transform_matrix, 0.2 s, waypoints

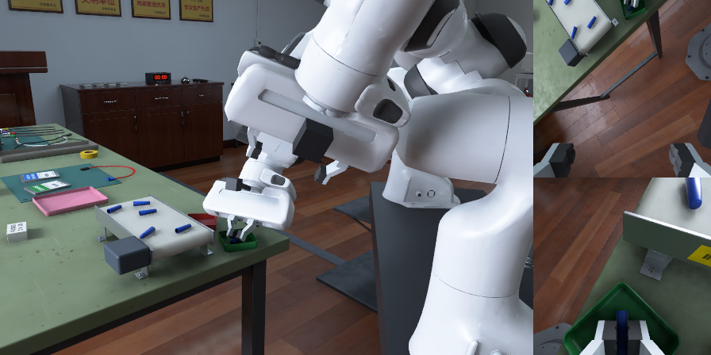R 460 152 24, 18 73 -66, 97 -24 0, 9. L 317 420 262, 42 -28 -86, -90 -26 -35, 80. Camera 246 930 402, 18 -94 -30, -98 -20 2
right matrix: 0.163 0.970 0.180 0.460 0.644 -0.243 0.725 0.152 0.748 -0.002 -0.664 0.024; gripper: 0.009
left matrix: 0.126 -0.898 0.422 0.317 -0.924 -0.261 -0.280 0.420 0.362 -0.354 -0.862 0.262; gripper: 0.080

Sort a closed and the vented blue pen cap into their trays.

right matrix: 0.164 0.970 0.180 0.460 0.644 -0.243 0.726 0.152 0.748 -0.003 -0.664 0.022; gripper: 0.024
